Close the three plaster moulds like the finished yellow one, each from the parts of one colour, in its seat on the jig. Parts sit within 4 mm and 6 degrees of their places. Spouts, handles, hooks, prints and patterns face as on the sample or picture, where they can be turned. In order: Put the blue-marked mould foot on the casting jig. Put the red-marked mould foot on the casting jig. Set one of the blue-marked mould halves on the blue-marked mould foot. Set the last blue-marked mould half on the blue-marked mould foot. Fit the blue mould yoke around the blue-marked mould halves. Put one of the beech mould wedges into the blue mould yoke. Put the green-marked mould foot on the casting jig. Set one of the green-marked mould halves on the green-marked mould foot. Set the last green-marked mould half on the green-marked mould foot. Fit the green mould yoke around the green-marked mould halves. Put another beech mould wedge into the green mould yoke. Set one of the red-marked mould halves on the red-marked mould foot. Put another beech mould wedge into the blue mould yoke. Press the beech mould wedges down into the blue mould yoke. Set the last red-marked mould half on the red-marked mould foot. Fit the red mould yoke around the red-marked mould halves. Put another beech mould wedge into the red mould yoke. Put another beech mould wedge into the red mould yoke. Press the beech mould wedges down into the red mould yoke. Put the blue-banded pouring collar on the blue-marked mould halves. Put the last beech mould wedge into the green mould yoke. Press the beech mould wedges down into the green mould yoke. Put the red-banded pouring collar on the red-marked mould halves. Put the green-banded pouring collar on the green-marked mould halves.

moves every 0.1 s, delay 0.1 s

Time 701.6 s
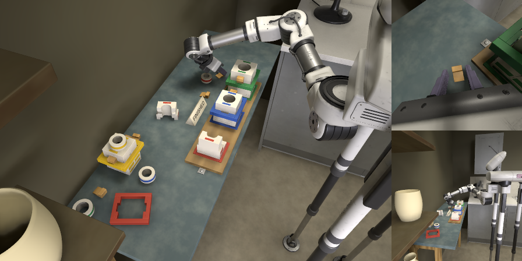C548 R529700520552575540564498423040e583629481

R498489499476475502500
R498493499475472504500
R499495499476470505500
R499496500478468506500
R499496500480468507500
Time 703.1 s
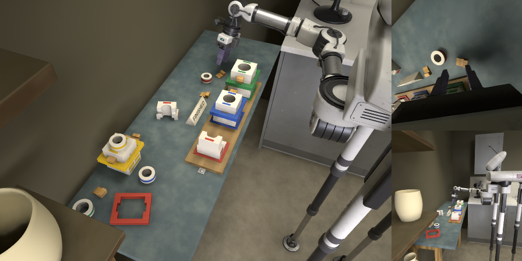C548 R529691520476595482549528582040e617645482

R502497502501469523500
R502498502502470524500
R502499501504470525500
R501501501506472527500
R501502501507474528500
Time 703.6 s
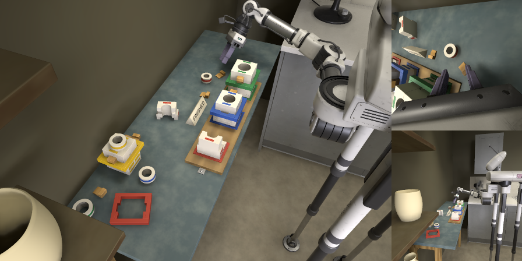C548 R530690521451579463482532593040e622660481

R501503501508476528500
R501506501508478528500
R501513501507485520500
R501518501504492511500
R501513501502497505500
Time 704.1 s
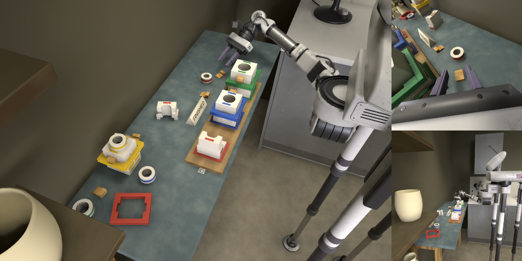C548 R530694521436559451441502580040e620676478

R500505500
hold
hold
R501510499500499499500
R501520499500498499500
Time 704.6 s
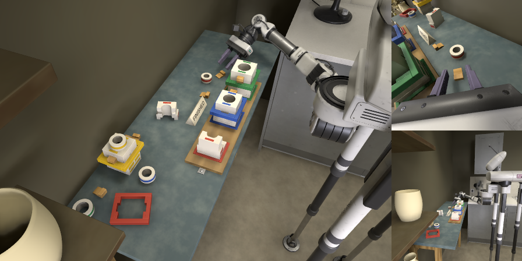C548 R531697521435557450439500579040e620678478

R500522499500498500500
R500519500
R501511500
R500504500
hold
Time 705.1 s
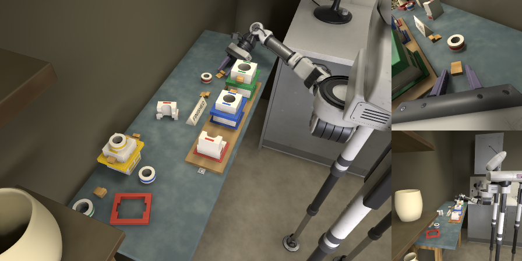C548 R531706521436558449437500578040e619682477

R500500500
R500500500500500500460
hold
hold
hold
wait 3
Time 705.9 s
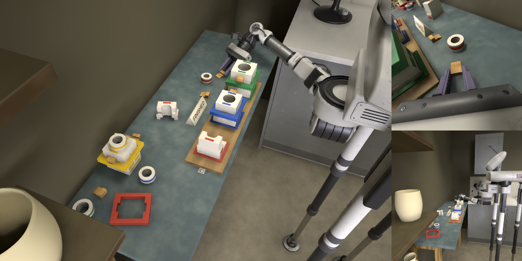C548 R531706521436558449437500578025e619682477

hold
R501489500
R501477500
R500463498501500499500
R499454494503499498500
R499451486510498494500
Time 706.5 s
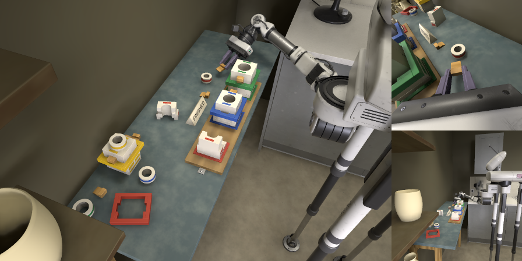C548 R531694521437559450437500578025e620678478

R499453476516497491500
R498460465521495487500
R498470458524494484500
R497479453525493483500
R497485449524492482500
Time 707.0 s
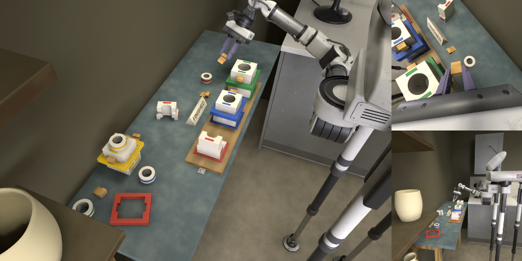C548 R530673504457586472430487570025e627660479

R497489447523492481500
R497491447523491480500
R498491447522491479500
R498490447521491478500
R498490447520492478500
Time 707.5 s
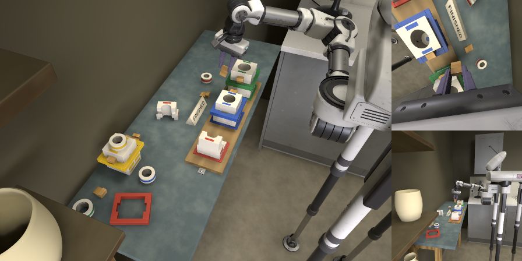C548 R529667475494599511415489552025e621634480

R498491447520492477500
R497494447518492478500
R497499447515493480500
R497514452511496485500
R497527460507498490500
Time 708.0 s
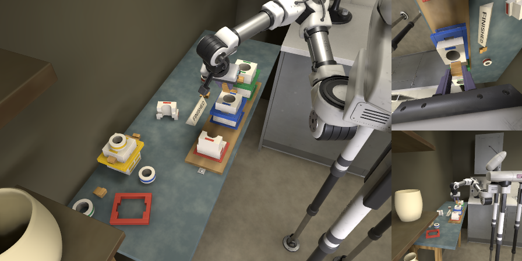C548 R527664449525587543408507539025e588607473

R498531476503499495500
R499528491
R500517499
hold
hold
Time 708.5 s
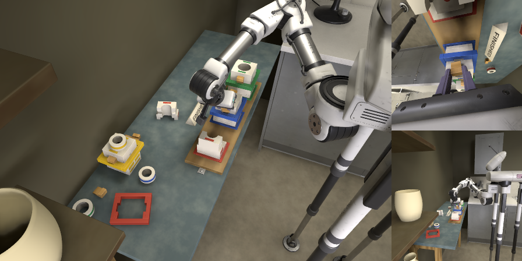C548 R526677437532581550408513538025e570608470

hold
R500503504
R500506508
R499506507
R498505504500500501500
R499504502501500505500
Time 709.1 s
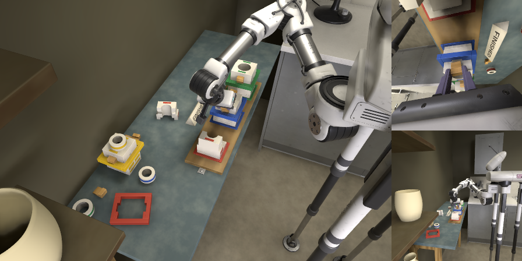C548 R526679440532581549408513538025e571609471

R501504500503500508500
R502504500503500508500
R502507500502500506500
R502510501
R501511501
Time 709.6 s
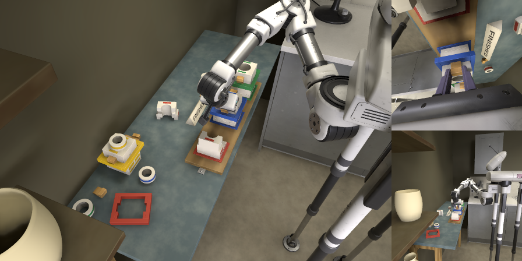C548 R527681440522582553407501538025e574609471

R501509501
hold
hold
hold
R500506501499500500515
hold
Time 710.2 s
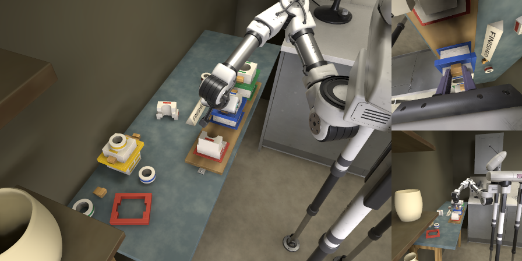C548 R527682440522581554408500538025e573609471

hold
hold
hold
hold
hold
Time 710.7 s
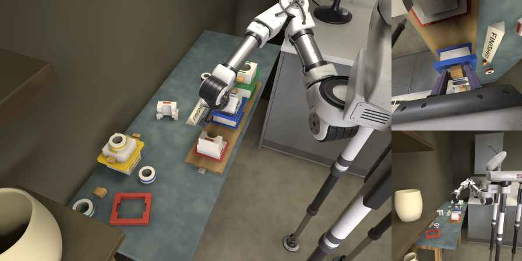C548 R527684440522582553408500538040e573610472

hold
R500490498500500500540
R499481497498498499540
R500481501493489496540
R502486506487480492540
R503492508484474490534
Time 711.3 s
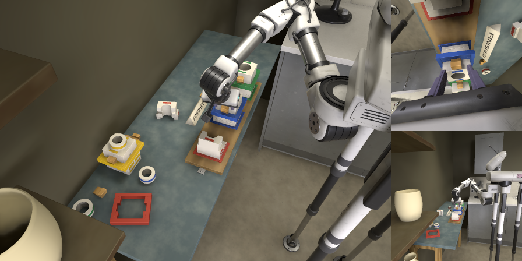C548 R527677440520585549404507527055e577609472

R503495507483471491500
R503496507483470492500
R504497507483469493500e531519510
R503497507484468495500e531513506
R503497507485468497500e531508502
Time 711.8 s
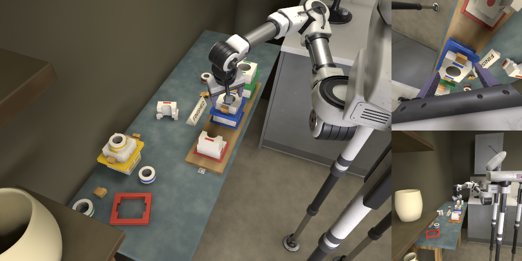C548 R529674444512595529408521468082e594620479

R503498508486468498500e530509501
R503498508486467499500e527516503
R504499508487467500500e526514501
R504500509488469502500e524518501
R504505509492477502500e517521502
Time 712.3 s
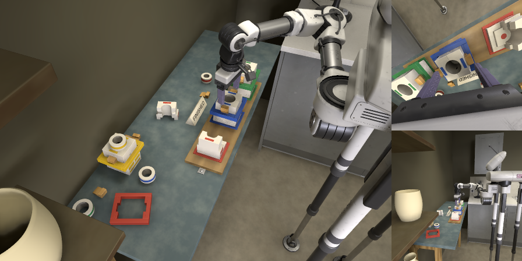C548 R531673449503600507445507417082e609626481

R503510508495486502500e512520502
R502508504498493501500
R501503501
hold
hold
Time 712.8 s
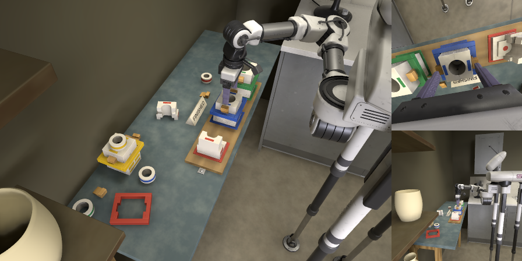C548 R532676451500600500461500408082e615634481

R499506500
R499511500
R500511500
R500509500
R500508500
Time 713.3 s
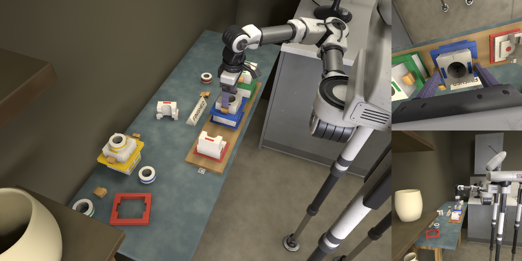C548 R532680451500600500461500408082e615636482

R500510501
R500513501
R500516500
R500516500
hold
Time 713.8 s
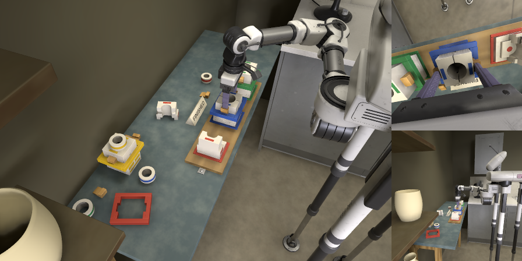C548 R532681451499600501461500408082e615636482

hold
hold
R499516500
R499519500
R500521500
R500522500
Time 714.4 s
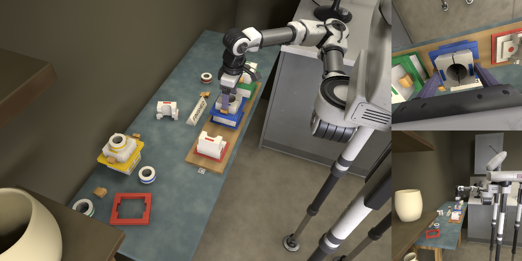C548 R532682451499600501461501408082e615637482

hold
hold
R500506500499500499505
R498495500499501499500
R487482498499504499500
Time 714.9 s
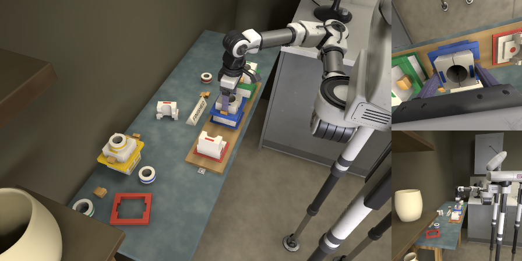C548 R532684451500600501461500408082e616638482

R475473496500509500500
R464482494500520500500
R456495493500531500500
R454501493500537500500
R456503493500538500500
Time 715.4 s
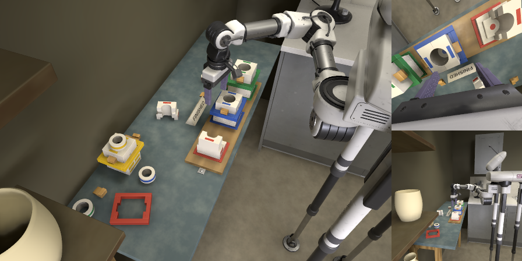C548 R517676449501600500436500423086e599629482

R457504493500538501500
R456506493500537501500
R455508493500536500500
R456510493500534500500
R464514495500523501500
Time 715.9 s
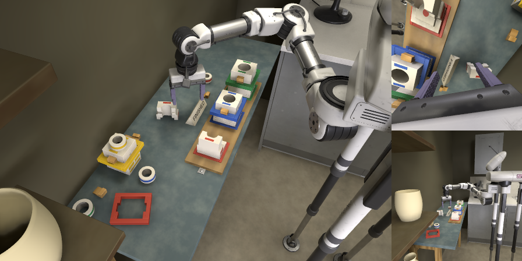C548 R495678445501600500403501476086e576622478

R474516497500511501500
R487511498
R496504499
hold
hold
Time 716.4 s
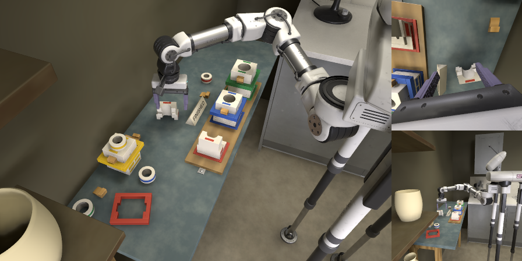C548 R481684443501600500400501505086e565624475

B503497500
B511490500
B521481500
B526476500
B524478500
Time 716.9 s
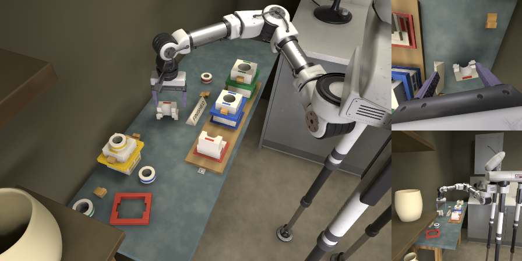C548 R478683448500600500400500505086e563624480

B515487501
hold
hold
hold
hold
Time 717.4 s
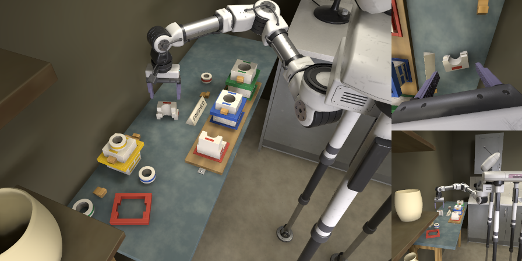C548 R474684456500600500400500505086e558624489

hold
hold
hold
R500498501
R500497501
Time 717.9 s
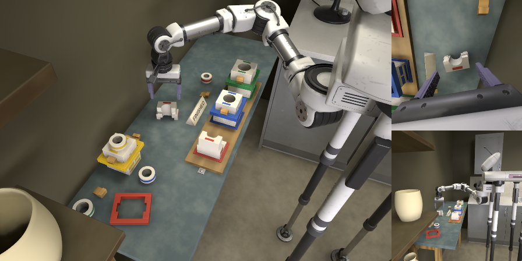C548 R474684456500600500400500505086e559624488

R501506501
R501515500
R500513500
hold
hold
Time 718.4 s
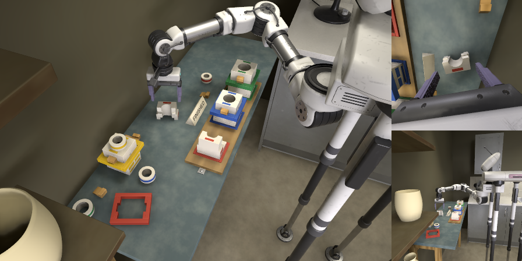C548 R474687457500600500400500505086e559626489

hold
R501512501
R501523502
R500526502500501500500
R500522501
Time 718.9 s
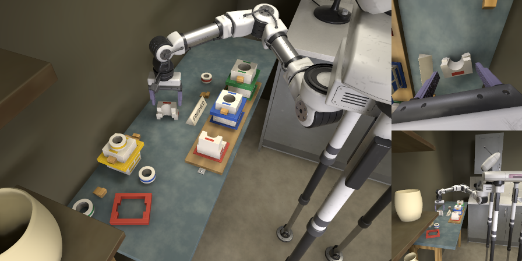C548 R475692457500600500400500505086e559628490

R500513500
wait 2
R500500500
R500500500500500500460
R500500500500500500460
R500500500500500500460
hold
